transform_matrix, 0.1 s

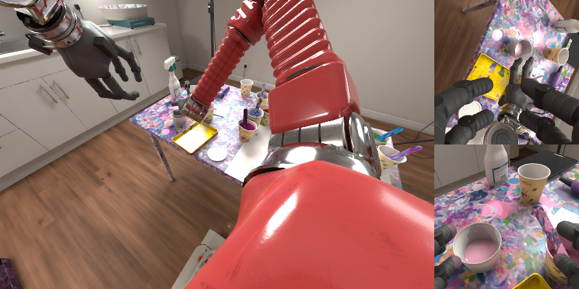R 531 -480 131, 68 -54 -49, -62 -78 -1, 98, tips 18 -57 147, 18 57 147, -18 57 147, -18 -56 147. L 487 -246 334, 26 -49 -83, 38 -74 56, 26, tips 18 21 147, 18 -21 147, -18 -21 147, -18 21 147. Camera 103 -66 506, 36 -56 -74, -84 -54 0
right matrix: 0.378 -0.624 0.684 0.531 -0.308 -0.781 -0.543 -0.480 0.873 -0.006 -0.488 0.131; gripper: 0.098; thumb: 0.018 -0.057 0.147; index: 0.018 0.057 0.147; middle: -0.018 0.057 0.147; ring: -0.018 -0.056 0.147
left matrix: 0.889 0.381 0.255 0.487 0.458 -0.739 -0.493 -0.246 0.001 0.556 -0.831 0.334; gripper: 0.026; thumb: 0.018 0.021 0.147; index: 0.018 -0.021 0.147; middle: -0.018 -0.021 0.147; ring: -0.018 0.021 0.147

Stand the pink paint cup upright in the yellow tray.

right matrix: 0.329 -0.777 0.537 0.502 -0.403 -0.630 -0.664 -0.495 0.854 0.002 -0.520 0.137; middle: -0.018 0.056 0.147
left matrix: 0.889 0.381 0.256 0.487 0.458 -0.739 -0.493 -0.246 0.001 0.556 -0.831 0.333
